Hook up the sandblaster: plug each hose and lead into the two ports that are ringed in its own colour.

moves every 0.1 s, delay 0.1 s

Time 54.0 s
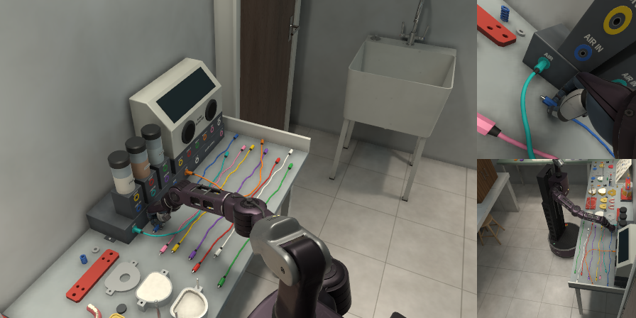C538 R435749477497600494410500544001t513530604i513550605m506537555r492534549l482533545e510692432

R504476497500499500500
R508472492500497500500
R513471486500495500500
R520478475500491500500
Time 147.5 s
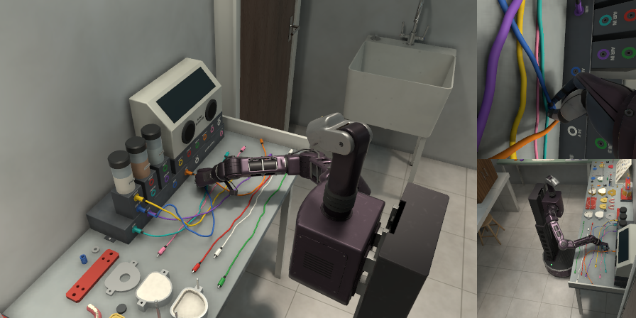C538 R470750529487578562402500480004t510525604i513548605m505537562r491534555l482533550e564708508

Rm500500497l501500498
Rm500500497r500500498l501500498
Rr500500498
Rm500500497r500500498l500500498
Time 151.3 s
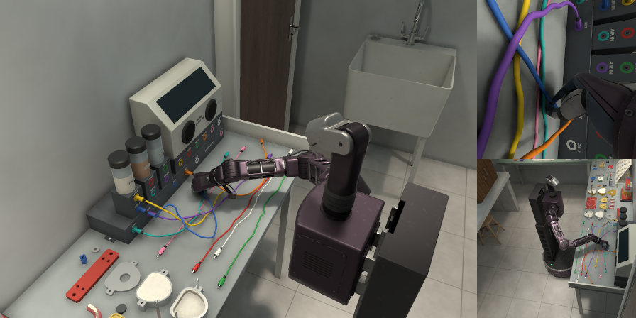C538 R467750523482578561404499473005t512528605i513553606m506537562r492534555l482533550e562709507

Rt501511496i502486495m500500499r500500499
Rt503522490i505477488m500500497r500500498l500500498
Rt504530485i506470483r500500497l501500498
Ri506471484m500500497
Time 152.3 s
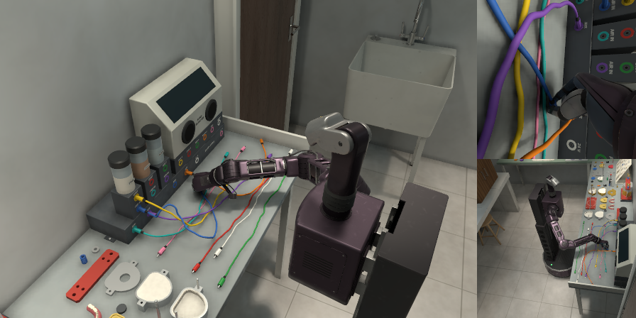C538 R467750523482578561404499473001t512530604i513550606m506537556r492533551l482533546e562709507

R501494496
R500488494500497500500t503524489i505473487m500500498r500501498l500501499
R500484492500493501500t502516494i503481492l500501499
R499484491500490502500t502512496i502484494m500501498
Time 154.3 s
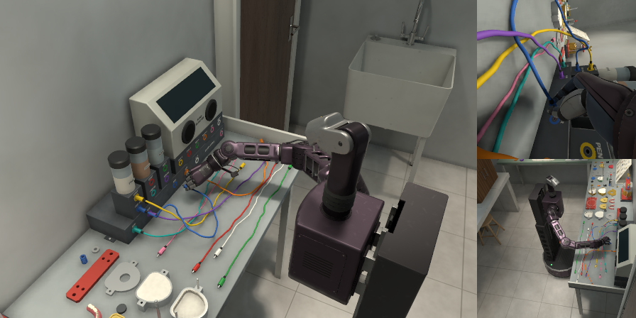C538 R458741516438576519453483413002t513529604i513550606m506538552r491536547l482535543e556702510

R492502502500499500500
hold
R499499500
hold
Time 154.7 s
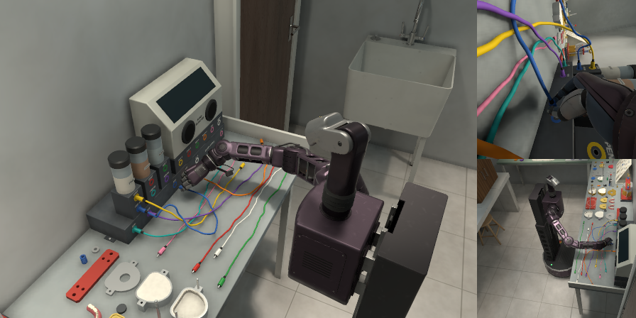C538 R454743517437576516457482412002t513529604i513550606m506538552r491536547l482535543e550703507

hold
R498499501500501500500
R496499503500501499500
R495499503499501498500
R496500502t500514495
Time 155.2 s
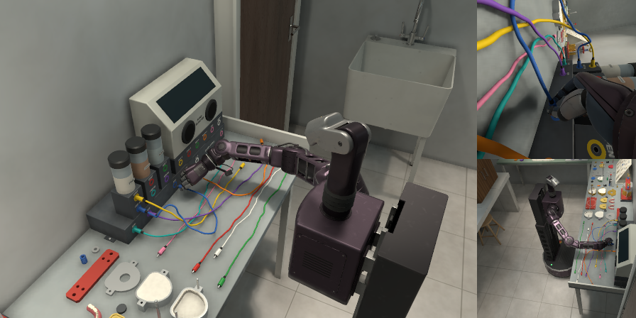C538 R453743518437576516456482412002t513529604i513550606m506538552r491536547l482535543e549703507

R496500502500501499500
R496499501
R497498500
R497498500t501515495i503483493
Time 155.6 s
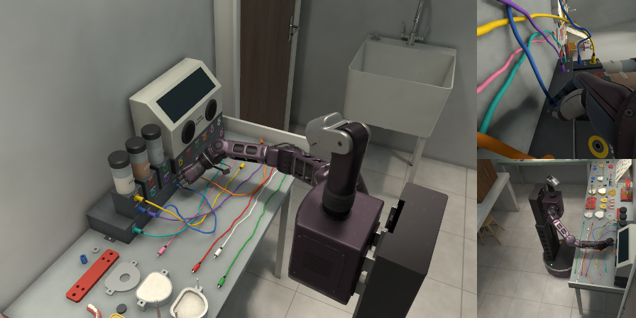C538 R451743519439577516455482413002t512529604i513550606m506538552r491536547l482535543e545702506

Rt502518494i504480492
Rt501521492i504477490
Rt502524490i505475489
Rt502527488i505473487
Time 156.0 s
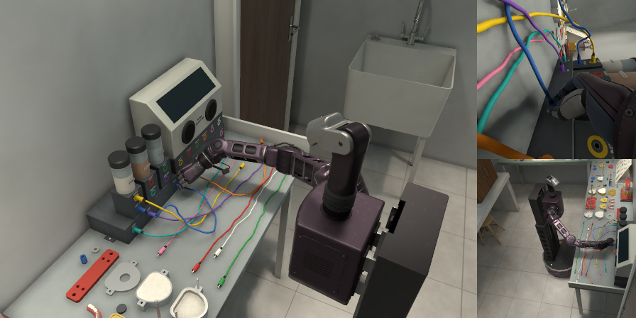C538 R451743520439577516455483413002t513529605i513550606m506538552r491536547l482535543e545702506

Rt502529486i505471484
R497499500
R496499500
R496499500i505471484
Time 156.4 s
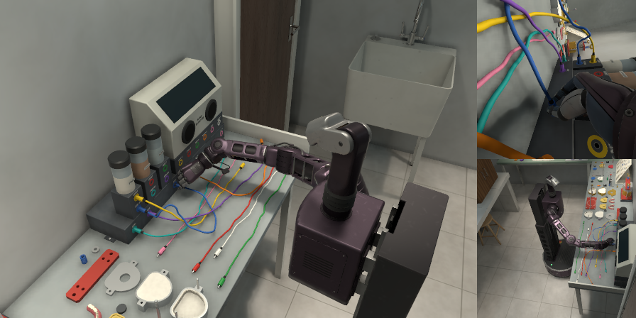C538 R451743520439577516455483413002t513529604i514549606m506538552r491536547l482535543e544702506

R495500501
R494500502
hold
R495499502
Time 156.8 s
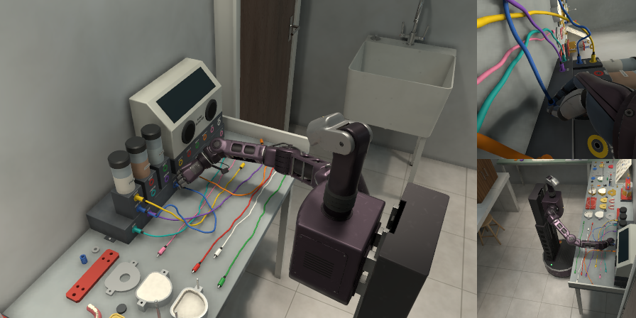C538 R450743520439577516455483412002t514529605i514549606m506538552r491536547l482535543e543702505

hold
hold
hold
R497500500t500515495i502484494
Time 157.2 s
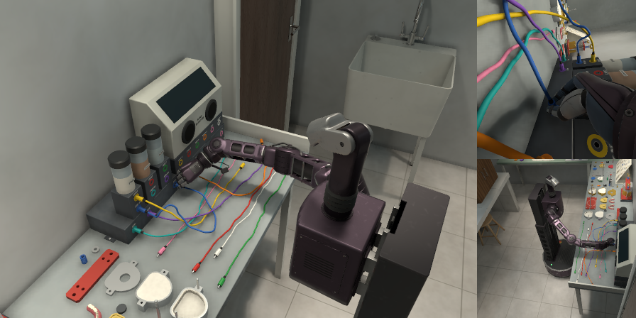C538 R450743520439578516455483412002t514529605i514549606m506538552r491536547l482535543e542702505

R499499499t499500500i500499500
Rt500498500i500502500
Rt500496500i500504500
R499500500t500494499i500506499m500500502r500500501l500500501
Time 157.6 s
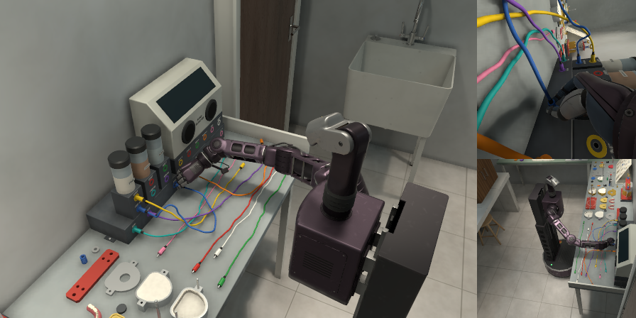C538 R450742520439577516455483412005t514527605i514551606m506538552r491536547l482535543e543702505

R501500499t499495499i499505499m500498506r500498505l501498503
R504499497500499500500t499497500i499503500m500499507r500499504l500499503
R507499495t499500500i499500500m499499506r500498504l500498505
R509500495500498500500m499500505r500500504l500499504
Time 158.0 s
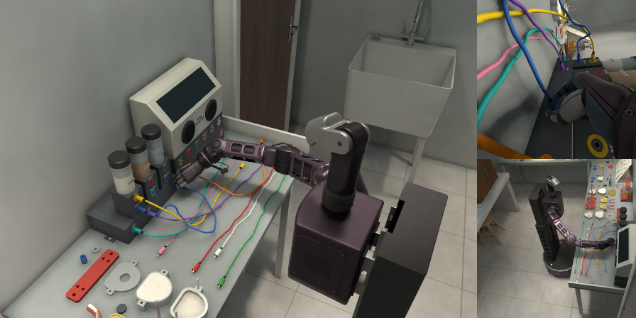C538 R450743520439577516455483412012t513522604i513557605m506537557r491534550l482534545e544702505

R508500495r500500504
R505499496
Rm500500501r500500502l501500501
hold
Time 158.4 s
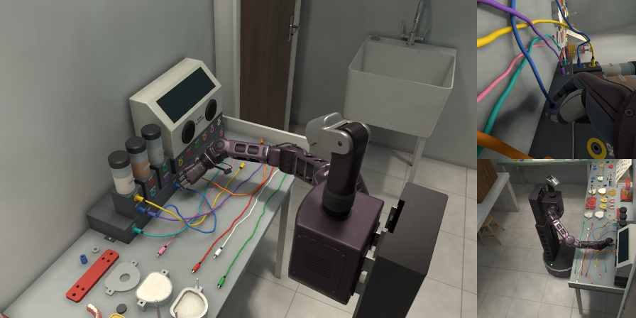C538 R453743518438577515457482412011t513523604i513556605m505536562r491534554l482533549e547703507

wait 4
R500500499t500504500i500495500
R500501498
Rt500504500i500495500
Rt500504500i501494500
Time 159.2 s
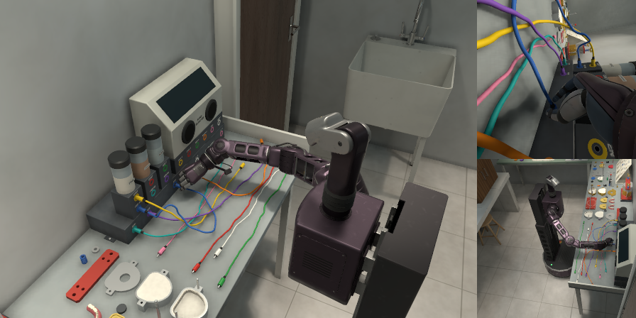C538 R453743518438577515457482412006t513525604i513553606m505536562r491534555l482533550e547703506

Ri501494500
Rt500504500i501494500
Rt500502500
Rt500504499i500495498r500500499
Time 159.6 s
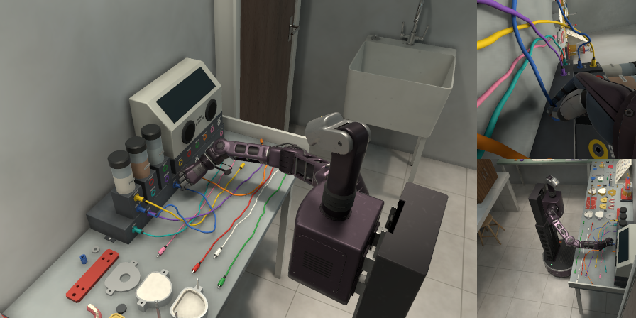C538 R453743518438577515457482412001t513528605i514548606m505536562r491534555l482533550e547703506

R500498499t500506498i501493497m500500497r500500497l500500498
R500497499
R499497499t500507498i501493498
R497498500m500500497r500500498l501500498
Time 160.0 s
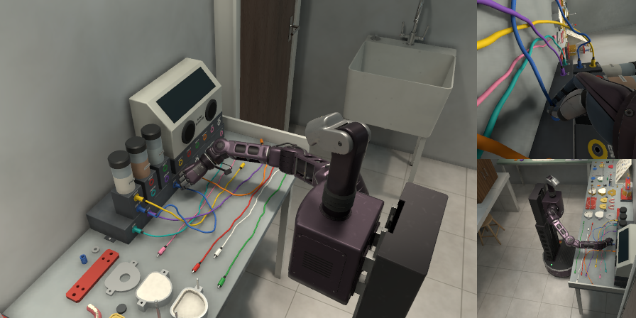C538 R453743518438577515457482412000t513529604i514546605m505536560r492534553l482533548e547703507

R496499501i501492498r500500498
R494499502t500508498i501492497m500500497r500500498l500501498
R492499503t500510497i501491496r500500498
R491499503t500511497i502490496m500500497r500500498l500500498
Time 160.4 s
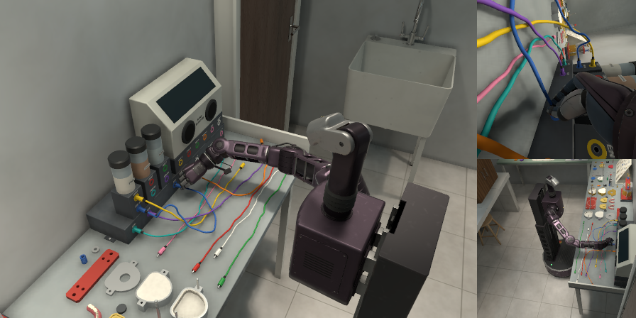C538 R452743518439578514457482411000t514529605i514545606m505536557r492534551l482533546e546703506

Rt500513496i502489496r500501498l500501498
Rt499514496i502488496r500501498
R493500503m500501498
Rr500501499l500501499
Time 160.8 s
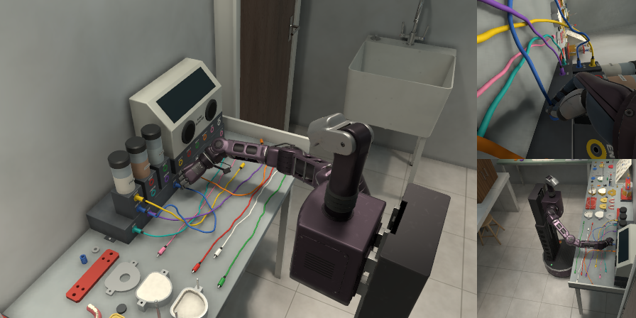C538 R452742518439578514457482411000t515528605i515544605m505537554r492534549l482534544e545702506

Rt499517494i502486494r500501499
Rt499519493i502484493
R492500503r500501499
R491500504
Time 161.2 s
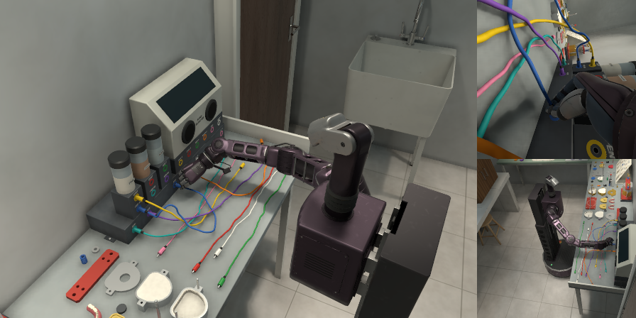C538 R452742518439578514457482411000t515528605i514544605m505538553r492535548l482535543e544702506

R490500504
R489500505
hold
R492499504
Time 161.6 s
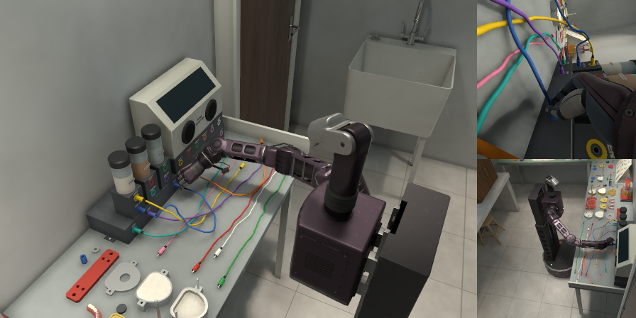C538 R451742518439578514457482411000t516529605i515544606m505538553r492536547l482535543e543702505

R492500504
hold
hold
R495499503t498516494i501485493m500500501
R499497501t497508497i500495497m500499504r500499503l501498502
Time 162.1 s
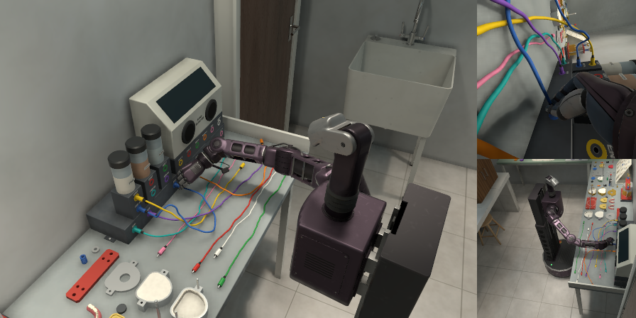C538 R451742518439578514457483411000t516529605i515544606m505538553r492536547l482535543e542702505

R505491499t496498499i498505499m500501506r500498507l501498505e517495507
R513483496t496494500i497510500m500499508r500499505l501498506e523491512
R520473492501501501500t497493500i498510500
R524468488501503500500t499495500i498507500m500500502r500500502l500500502
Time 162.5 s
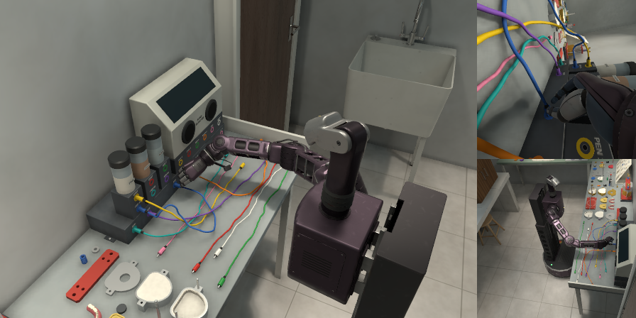C538 R454737518438577515456483412005t513527604i514551605m505537560r492534553l482533548e548700508

R526463487501506499500t500498500m500500501l500500501
R528460485502507499500i499500500m500500501l500500501
R528458484502507499500r500500501
R528458484502509499500
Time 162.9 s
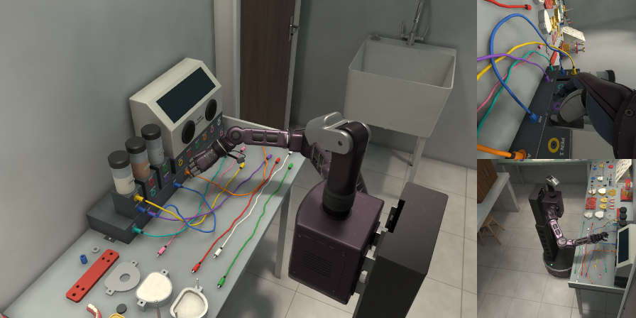C538 R466721513441577523448486416010t513523604i513555605m505537562r492534554l482533550e565692514

R528462489502512498500
R529469495501514498500r500499501
R525480503501516498500
R520491509501518498500
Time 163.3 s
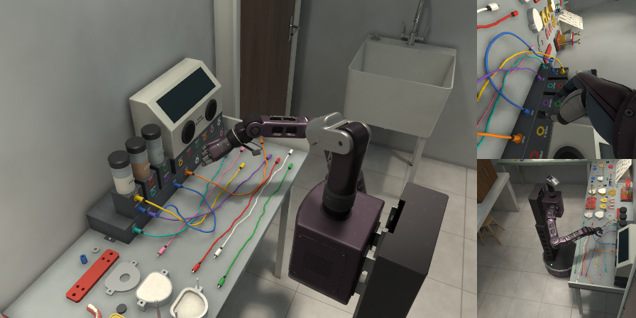C538 R478707510448577536433489426010t513523604i513555605m505536562r492534555l482533550e579682516

R516499514501518499500
R514504517501518499500
R512507519501518499500
R511509520501518499500
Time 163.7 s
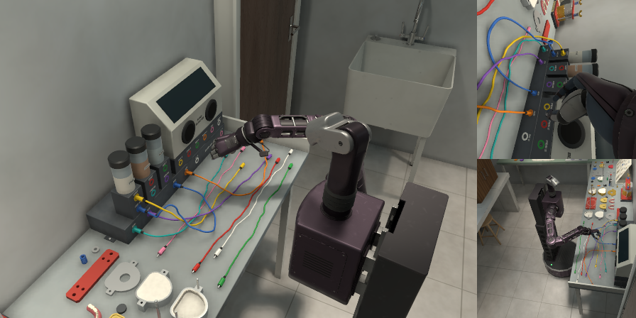C538 R486707518461578550416492447010t513523604i513555605m505536562r492533556l482533550e586679515

R510509522501518499500e505498499
R509509522501518499500
R507509523501519498500
R505510524501518498500
